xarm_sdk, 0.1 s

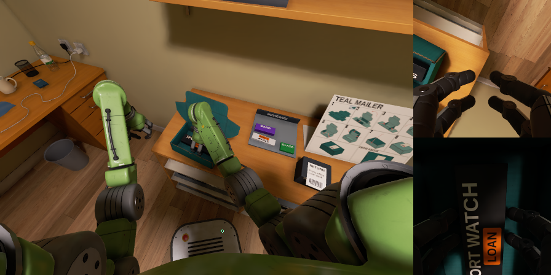R 516 -45 791, 0 0 -100, -80 60 0, 60, tips 18 -38 146, 18 38 146, -18 38 146, -18 -38 147. L 533 210 934, 17 -2 -98, 11 99 0, 17, tips 18 16 147, 18 -16 146, -18 -16 147, -18 16 146. Base. Camera 104 -10 1475, 56 -8 -83, -15 -99 0
right.set_servo_cartesian([515.9, -45.1, 791.5, -179.8, 0.1, -127.1])
right.set_gripper_position(403)
right.move_thumb(18.3, -37.8, 146.2)
right.move_index(18.4, 38.1, 146.1)
right.move_middle(-18.4, 37.7, 146.3)
right.move_ring(-18.4, -37.8, 146.5)
left.set_servo_cartesian([532.9, 210.4, 933.5, 179.9, 10.1, 173.6])
left.set_gripper_position(112)
left.move_thumb(18.2, 16.4, 146.7)
left.move_index(18.4, -16.2, 146.3)
left.move_middle(-18.4, -16.2, 146.5)
left.move_ring(-18.4, 16.4, 146.2)
base.move(0.0, 0.0, 0.0)

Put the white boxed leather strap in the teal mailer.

right.set_servo_cartesian([515.9, -44.6, 801.2, -179.8, 0.1, -127.1])
right.set_gripper_position(404)
right.move_thumb(18.3, -37.4, 146.2)
right.move_index(18.4, 37.8, 146.1)
right.move_middle(-18.4, 38.3, 146.3)
right.move_ring(-18.4, -38.2, 146.5)
left.set_servo_cartesian([533.1, 210.4, 933.4, 179.9, 10.1, 173.5])
left.set_gripper_position(115)
left.move_index(18.4, -16.6, 146.4)
left.move_middle(-18.4, -17.0, 146.2)
left.move_ring(-18.4, 16.7, 146.3)
base.move(0.0, 0.1, 0.0)
